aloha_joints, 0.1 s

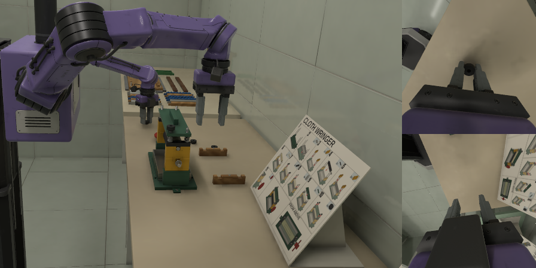R joints 152 51 38 102 -23 -104 -24, 478 -299 302, 0 0 -100, 100 -1 0, 46. L joints 111 96 52 96 -69 -87 -34, 390 560 26, 0 0 -100, 87 50 0, 25. Torso joints 756. Base. Camera 235 -1285 605, 21 92 -32, 98 -19 8
[1.944, 1.682, 0.906, 1.676, -1.197, -1.525, -0.586, 0.26, 2.656, 0.885, 0.661, 1.777, -0.406, -1.823, -0.422, 0.49, 0.756, 0.000, 0.000, 0.000]

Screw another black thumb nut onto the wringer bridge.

[1.980, 1.715, 0.987, 1.776, -1.149, -1.688, -0.453, 0.00, 2.656, 0.886, 0.661, 1.777, -0.407, -1.823, -0.422, 0.49, 0.756, 0.000, 0.000, 0.000]
